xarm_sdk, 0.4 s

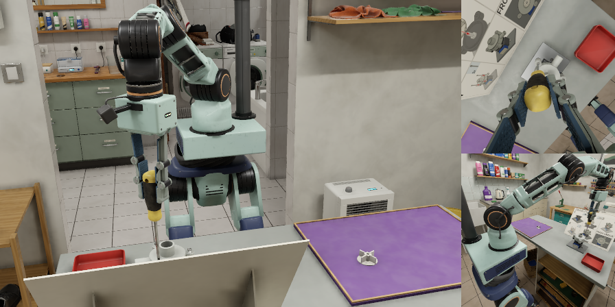R 633 -226 280, -1 0 -100, -67 -75 0, 31. Base. Camera 1452 -252 636, -92 20 -34, 22 97 -2
arm.set_servo_cartesian([633.4, -226.3, 279.8, 179.7, 0.2, -41.8])
arm.set_gripper_position(188)
base.move(0.0, 0.0, 0.0)

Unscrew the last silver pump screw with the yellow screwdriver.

arm.set_servo_cartesian([633.6, -225.8, 280.0, 180.0, -0.2, -89.9])
arm.set_gripper_position(0)
base.move(-0.1, 0.0, 0.0)
